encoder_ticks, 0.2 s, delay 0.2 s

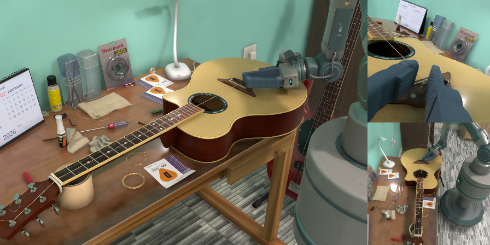R joints 42 56 120 89 80 3, 507 -99 121, 65 74 -17, 75 -66 1, 16. Torso joints 27. Camera -293 861 786, 62 -55 -56, -66 -76 1
2524,2686,3417,3058,2961,2084,16,27

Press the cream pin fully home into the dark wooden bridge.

2518,2605,3467,3048,2872,2117,16,27
